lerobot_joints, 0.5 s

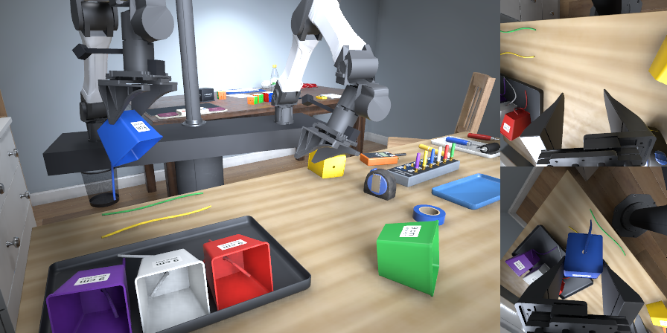R joints 22 29 66 82 96 -31, 420 -198 234, 8 -9 -99, -80 59 -12, 65. L joints -1 37 91 56 64 20, 414 218 99, -6 -44 -90, -38 84 -39, 71. Camera 1145 -143 364, -90 26 -34, 29 96 -3
{"right_j1.pos": 22.3, "right_j2.pos": 29.4, "right_j3.pos": 66.1, "right_j4.pos": 82.1, "right_j5.pos": 96.4, "right_j6.pos": -31.3, "right_grip.pos": 86, "left_j1.pos": -1.1, "left_j2.pos": 37.1, "left_j3.pos": 91.1, "left_j4.pos": 55.9, "left_j5.pos": 63.9, "left_j6.pos": 19.9, "left_grip.pos": 94}

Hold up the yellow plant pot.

{"right_j1.pos": 10.4, "right_j2.pos": 33.3, "right_j3.pos": 60.3, "right_j4.pos": 80.5, "right_j5.pos": 91.8, "right_j6.pos": -24.1, "right_grip.pos": 81, "left_j1.pos": -3.6, "left_j2.pos": 36.2, "left_j3.pos": 93.7, "left_j4.pos": 54.9, "left_j5.pos": 84.4, "left_j6.pos": -1.9, "left_grip.pos": 100}
